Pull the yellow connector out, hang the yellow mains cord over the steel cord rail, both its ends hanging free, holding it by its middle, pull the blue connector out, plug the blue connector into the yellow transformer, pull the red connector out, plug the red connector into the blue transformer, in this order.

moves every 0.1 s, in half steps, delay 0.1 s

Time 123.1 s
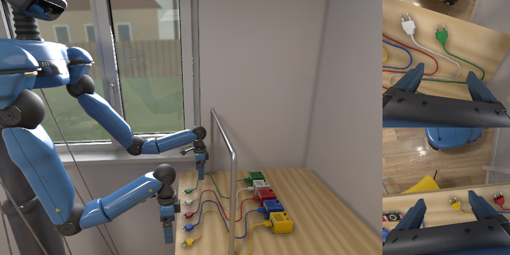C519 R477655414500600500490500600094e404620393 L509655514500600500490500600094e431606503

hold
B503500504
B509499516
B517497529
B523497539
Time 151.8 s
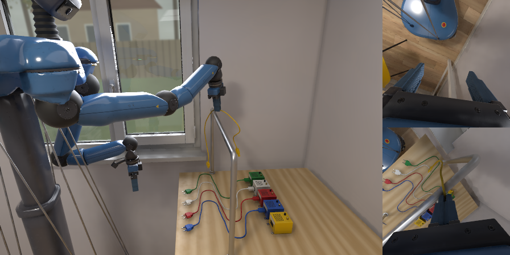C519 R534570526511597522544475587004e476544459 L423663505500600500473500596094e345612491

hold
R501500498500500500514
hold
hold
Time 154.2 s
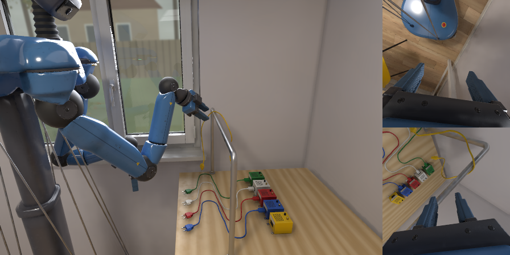C519 R517566487565560547502437577040e455601436 L423663505500600500473500596094e345612491

R483514452493500482500
R492510474496502489500
R497504490
hold
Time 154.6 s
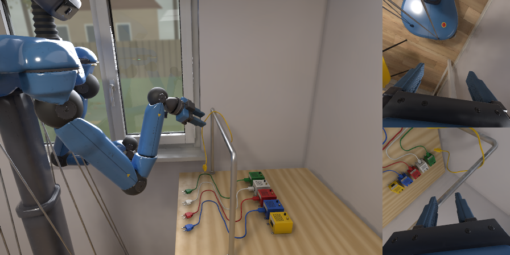C519 R513568477572553544495440580040e447609427 L423663505500600500473500596094e345612491

R502500501
hold
hold
hold
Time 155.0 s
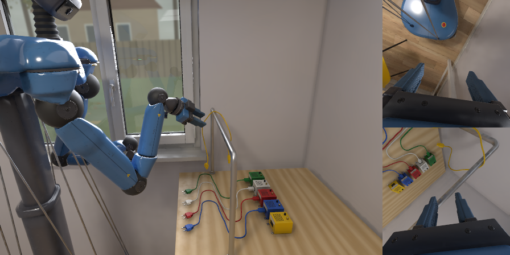C519 R513568478573553544495440580040e446609427 L423664505500600500473500596094e345612491

hold
hold
hold
hold
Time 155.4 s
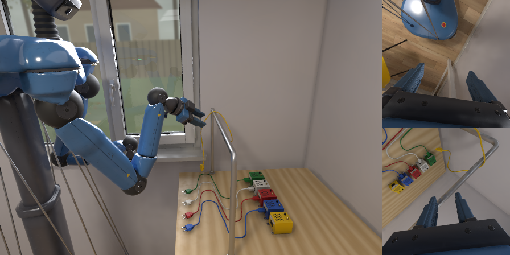C519 R513568478573553544495440580040e446609427 L423664505500600500473500596094e345612491

hold
R498504499 L498504499
R500516500e500516500 L500516500e499516502
R500532500e502532501 L500532500e500534500
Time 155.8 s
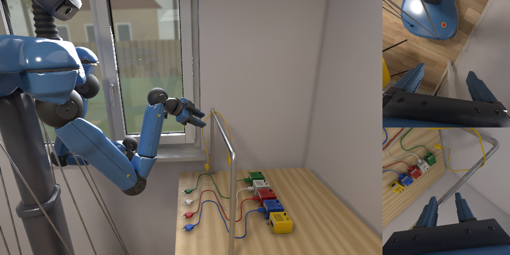C519 R513569477573553544495440580040e446610427 L423664505500600500473500596094e345612491

R500544500e498544499 L500544500e500542500
R500548500e495546494 L500548500e499540502
R500548500e496544495 L500548500e499540502
R500542500e500542500 L500542500e500540500
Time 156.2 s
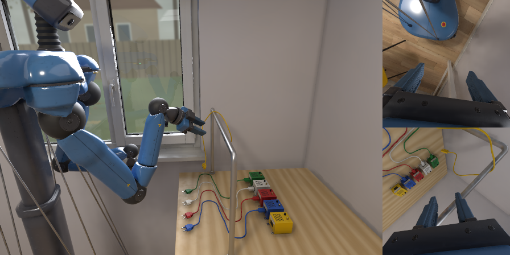C519 R513579478573553544495440580040e445618426 L423674505500600500473500596094e345620491

R498540499e500540500 L500540500e500542500
R498538499e502540501 L500538500e500540500
R500540500e500540500 L500540500e500540500
R502540501e500540500 L500538500e500540500
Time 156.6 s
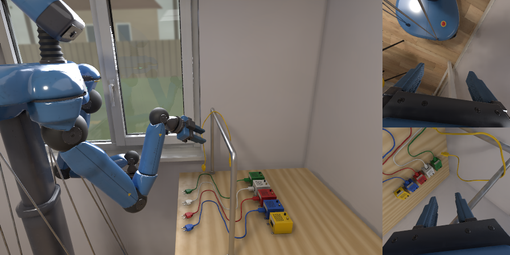C519 R513588477573553544495440580040e445627426 L423683505500600500473500596094e345629491

R500538500e502540501 L500538500e500540500
R498530499e508536506 L500530500e500540500
R500516500e510522510 L500516500e502530501
R500504500
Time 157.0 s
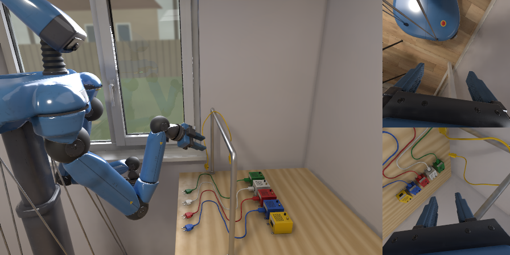C519 R513596477572553544495440580040e446636426 L423691505500600500473500596094e345638491

hold
hold
hold
hold
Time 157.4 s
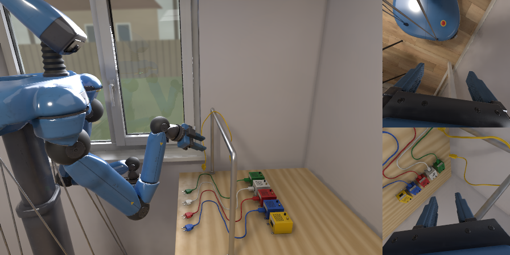C519 R513596477573553544495440580040e446637427 L423691505500600500473500596094e345640491

hold
R508516493494500501500
R518536486488500503504
R531558476479500504500
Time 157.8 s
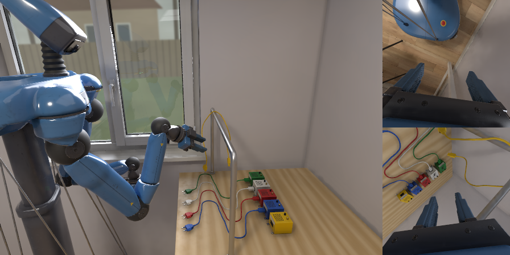C519 R514598477572555542496442582040e446637426 L423691505500600500473500596094e345640491

R538576466474500505507
R546586462471500505500
R551588463470500507500
R554588465472500507500
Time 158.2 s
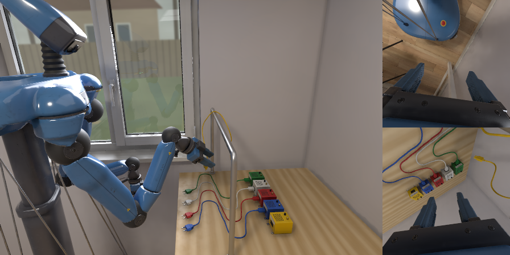C519 R524615470570565531497460591047e445640421 L423691505500600500473500596094e345640491

R557586471475500506503
R561586476477500508500
R564582481478500506500
R569580485480498507500
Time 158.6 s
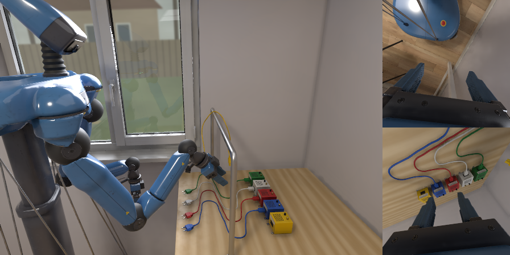C519 R537634464566573517499478597050e446640417 L423691505500600500473500596094e345640491

R570576487484498508500
R573574490485498506500
R572574491485498506500
R568570493487498508500
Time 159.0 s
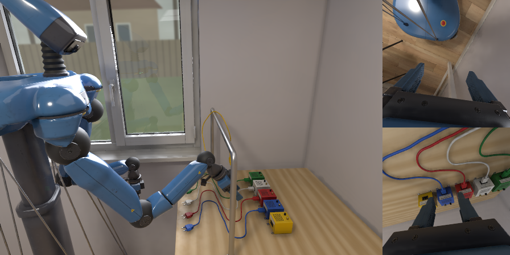C519 R553652461561579508498491600050e452637418 L423691505500600500473500596094e345640491

R563564493488498506500
R549548495489498504500
R532530497
R516510499497500500500
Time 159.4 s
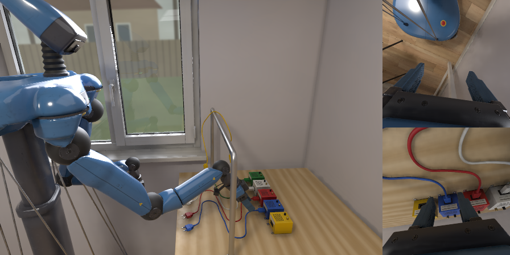C519 R565665459557582502497500600050e461631420 L424691505500600500473500596094e345640491

hold
hold
R499500502
hold
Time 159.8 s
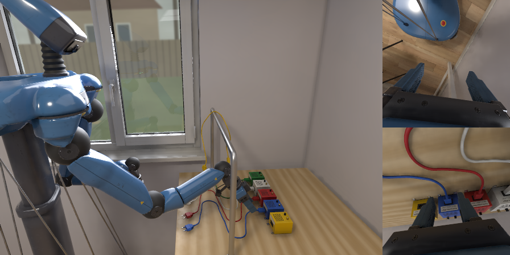C519 R566666459557582501497501600050e463630421 L423691505500600500473500596094e345640491

hold
hold
hold
hold
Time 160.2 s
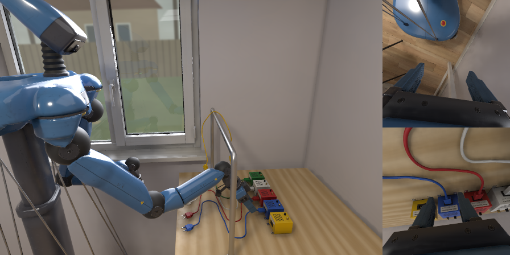C519 R566666459557582501497500600050e463630421 L423691505500600500473500596094e345640491

hold
hold
hold
hold
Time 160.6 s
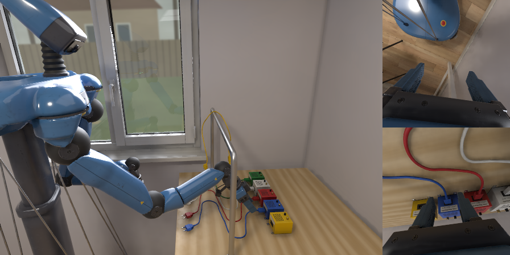C519 R566666459557582501497500600050e463630421 L423691505500600500473500596094e345640491

R514504501
R532512501500500500496
R543520500
R544524501500500500486
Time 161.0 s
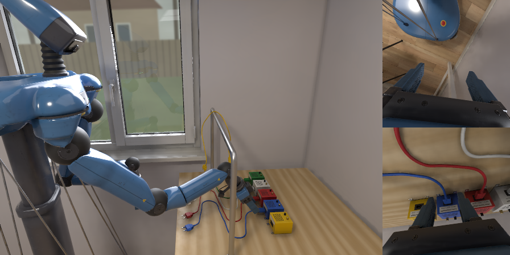C519 R571668460557582501497500600050e466628422 L423691505500600500473500596094e345640491

R530526500
R513524500
R501514498
hold
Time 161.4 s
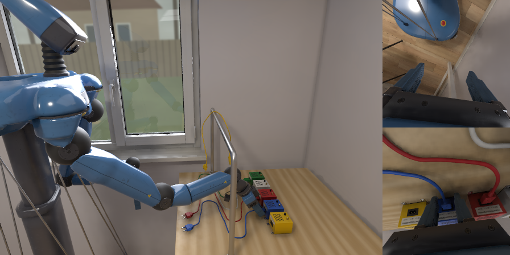C519 R576673460557582501497501600036e471623423 L424691505500600500473500596094e345640491

hold
R500500500500500500464
hold
hold
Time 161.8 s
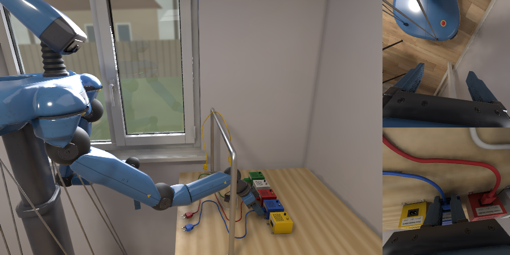C519 R576673459557582501497501600019e471623423 L423691505500600500473500596094e345640491

hold
hold
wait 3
R502500501
hold
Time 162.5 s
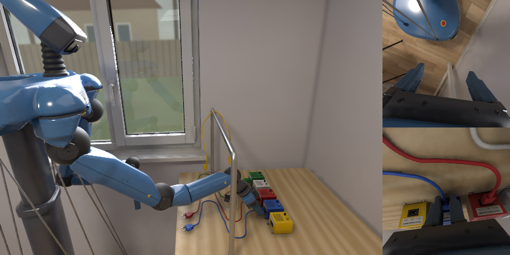C519 R576673459557582501497501600019e471623423 L423691505500600500473500596094e345640491

hold
R492500501
R477500500
R464500501
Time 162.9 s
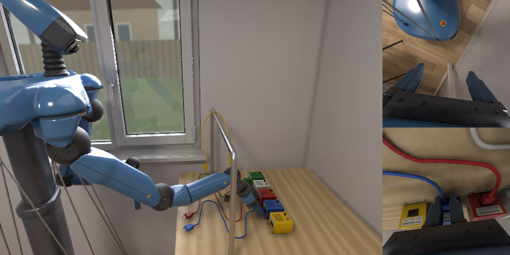C519 R576673460558582501497500600019e471624423 L424691505500600500473500596094e345640491

R452498497
R450498480
R466498459
R490500440
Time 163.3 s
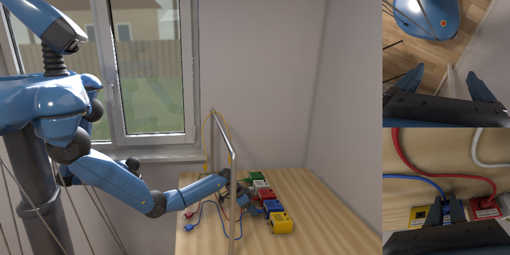C519 R568673457558582501497500600019e464629420 L423691505500600500473500596094e345640491

R503506430
R507506430
R507500438
R507496460
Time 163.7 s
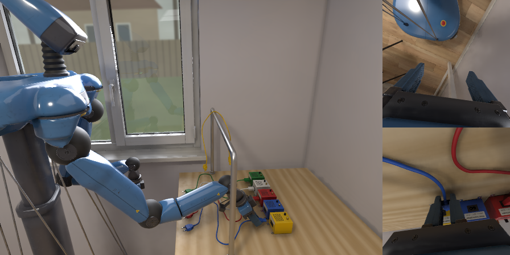C519 R569674442557582501497500600019e461634413 L424691505500600500473500596094e345640491

R512496481
R511498496
hold
hold
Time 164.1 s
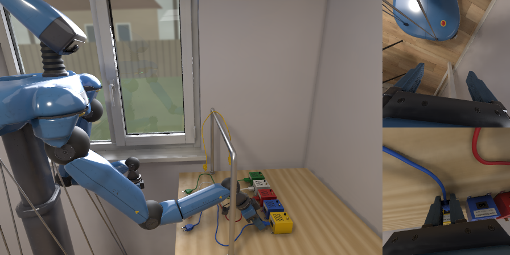C519 R571673438557582501497501600019e462633411 L423691505500600500473500596094e345640491

hold
hold
hold
R498500499
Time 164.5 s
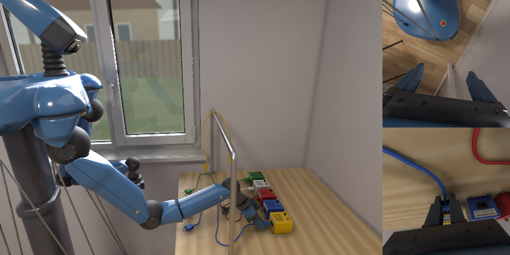C519 R571673438557582501497500600019e462633411 L423691505500600500473500596094e345640491

R498500499
hold
hold
R506498499
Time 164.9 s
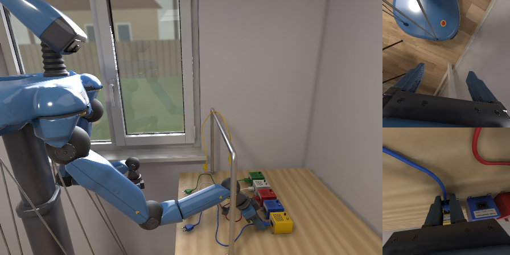C519 R571673438557582501497500600019e462634411 L423691505500600500473500596094e345640491

R511498498
R516500499
R516500499
R510498500
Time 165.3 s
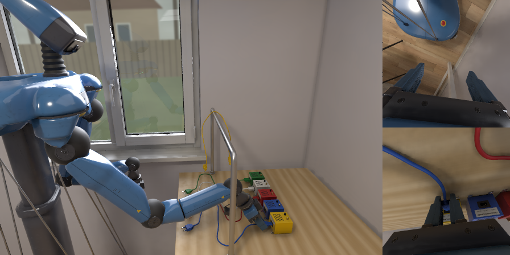C519 R573673438557582501497501600019e464632412 L423691505500600500473500596094e345640491

hold
R503498500501500498500
hold
hold
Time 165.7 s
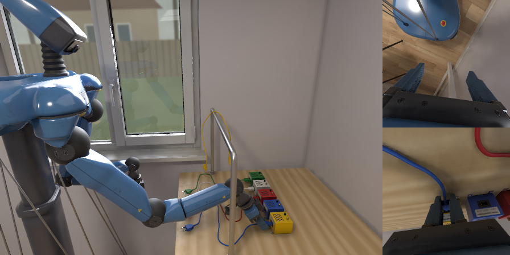C519 R574673438557582502497500600019e465632412 L423691505500600500473500596094e345640491

R510498500
R517498500
R520498500
R523498500
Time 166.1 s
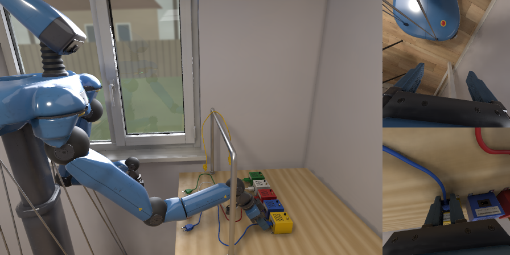C519 R575673438557582501497500600019e466631412 L423691505500600500473500596094e345640491

R526498499
R530500500
hold
hold
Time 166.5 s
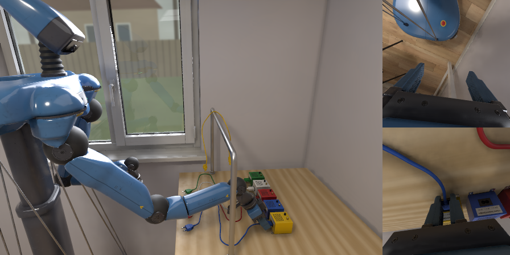C519 R576673438556583501497500600019e468629412 L423691505501600500473500596094e345640491

R513500500
R506500499
R500498500
R494498501
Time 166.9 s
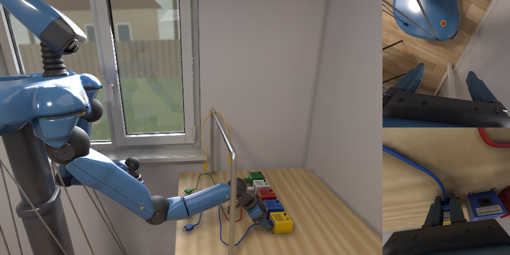C519 R576673438557582501497500600019e468629412 L423691505500600500473500596094e345640491

R493498500
hold
hold
R494498501500500500521
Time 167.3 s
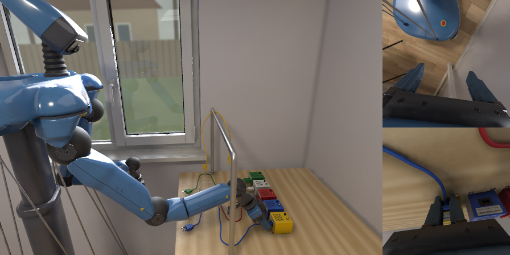C519 R576673438557582502497500600019e467630412 L424691505500600500473500596094e345640491

hold
R493498500
hold
hold
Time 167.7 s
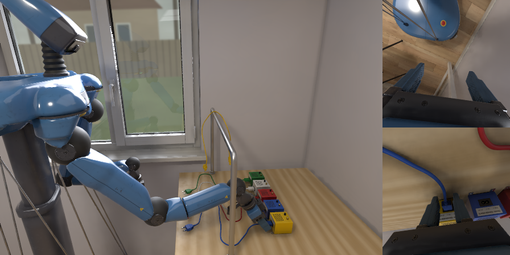C519 R575673438557582502497500600040e466631412 L423691505500600500473500596094e345640491

hold
R500492500
R497474500
R493458512
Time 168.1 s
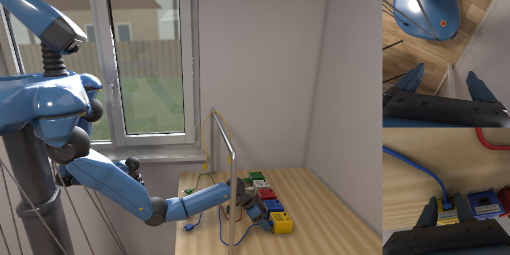C519 R575671438557582502497500600040e466631412 L424691505500600500473500596094e345640491

R491450538
R492458567500500500503
R497478590
R498496602
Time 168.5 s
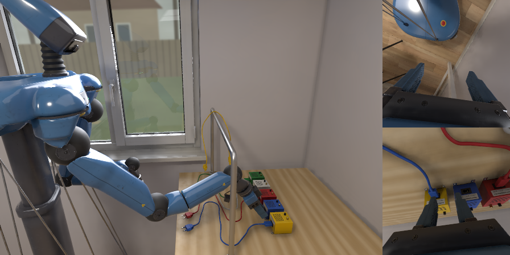C519 R574663449557582502497500600040e467629416 L423691505500600500473500596094e345640491

R499500607
R499502604
R497502603
R500514583
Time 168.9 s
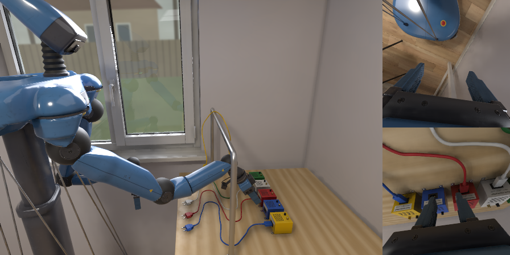C519 R574663472557582501497500600043e471621428 L424691505500600500473500596094e345640491

R506538545
R509548514500500500493
R508542503
R506524499
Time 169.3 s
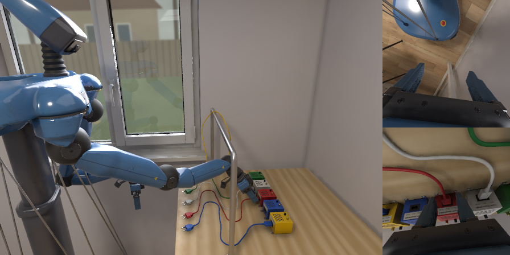C519 R575671481557582501498501600043e475611436 L423691505500600500473500596094e345640491

R501510498
hold
R498500499
R498500499500500500464
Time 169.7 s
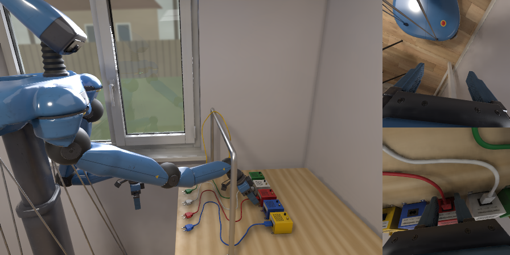C519 R575673481557582501497500600036e477609436 L423691505500600500473500596094e345640491

hold
hold
hold
hold
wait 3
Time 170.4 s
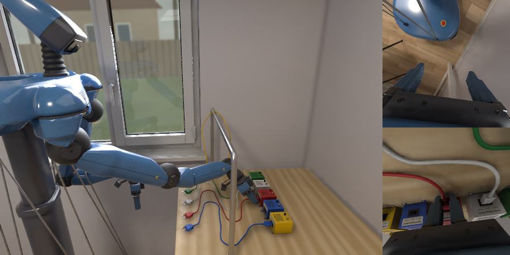C519 R575673481557582501497500600019e476610436 L423691505500600500473500596094e345640491

R502500501
hold
hold
hold
R490500500
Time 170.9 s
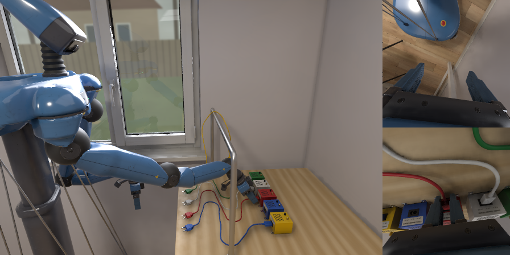C519 R575673481557582501498500600019e476609436 L423691505500600500473500596094e345640491

R477500500
R463500499
R452500497
R450498480
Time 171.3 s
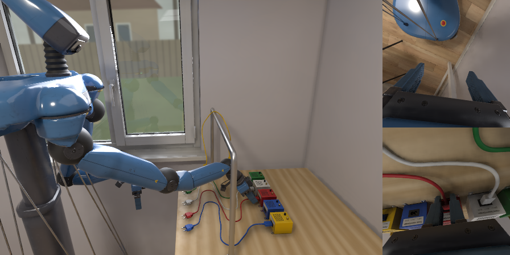C519 R574673481558581501497500600019e473615435 L425691505500600500473500596094e345640491

R464498458
R490500440
R505506431
R507506430
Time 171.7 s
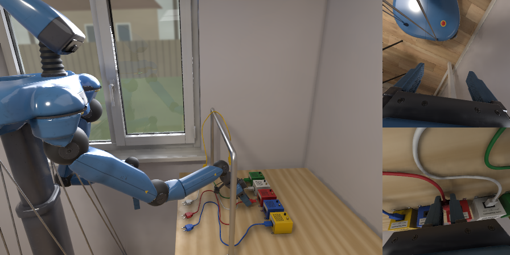C519 R566672473558582501497500600019e466625428 L423691505500600500473500596094e345640491

R505502436
R509498459
R513496482
R518498496
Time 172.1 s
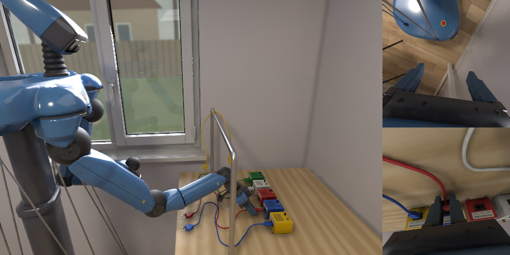C519 R568673460557582501497500600019e464629421 L424691505500600500473500596094e345640491

R520500500
R517500500
R514500501
R510500500
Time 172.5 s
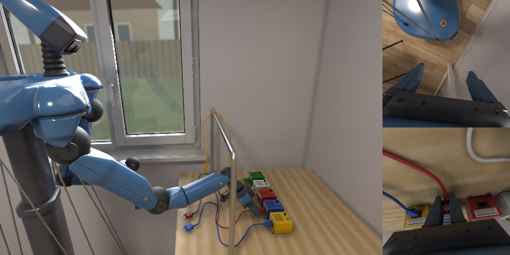C519 R572673459557582501498500600019e467626422 L423691505500600500473500596094e345640491

hold
hold
hold
R510500500
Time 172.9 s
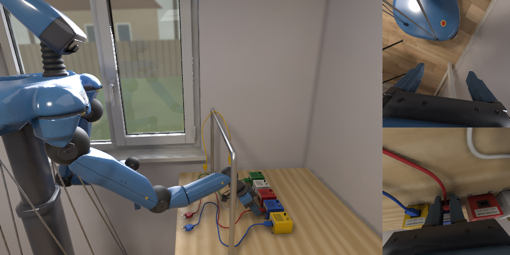C519 R573673459557582501498500600019e468626422 L423691505500600500473500596094e345640491

R517500500
R522500501
R524500501
R527500500
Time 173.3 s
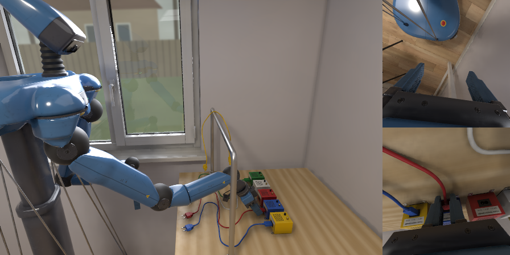C519 R574673459556583501498501600019e470624423 L423691505500600500473500596094e345640491

R530500500
R529500502
hold
R514500501
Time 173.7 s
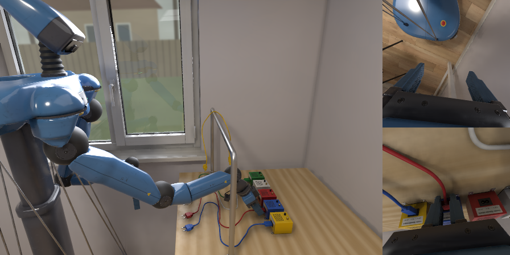C519 R576673459556583501498501600019e472622423 L423691505501600500473500596094e345640491

R507500500
R502500501
R494500501
hold
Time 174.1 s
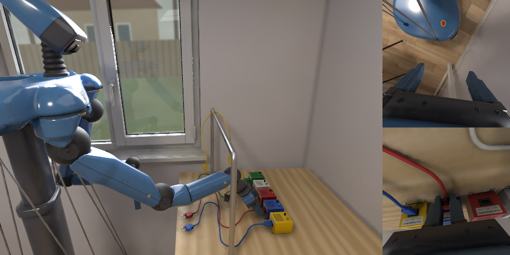C519 R576673459557582501497500600019e471624423 L424691505500600500473500596094e345640491

hold
hold
R494500501500500500526
hold
hold
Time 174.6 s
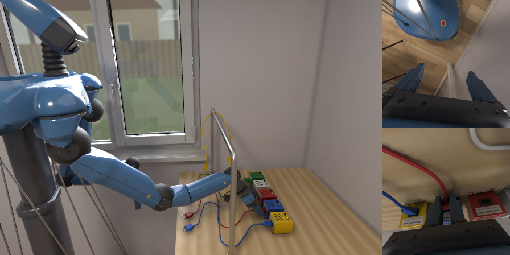C519 R576673459557582501497500600019e470624423 L424691505500600500473500596094e345640491

hold
hold
hold
hold
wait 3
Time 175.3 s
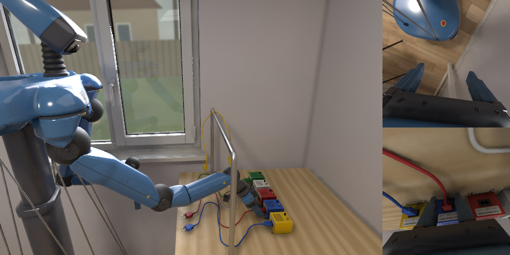C519 R575673460557582501497500600045e470624423 L423691505500600500473500596094e345640491

R498492499
R494478501
R483460500500500500508
R466444499
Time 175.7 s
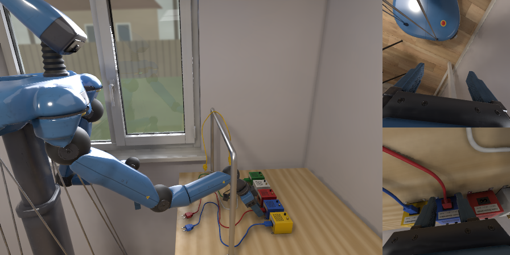C519 R574671460557582501497500600045e469625423 L424691505500600500473500596094e345640491

R448438499500500500527
R433442499
R427448497500500500533
R430454497
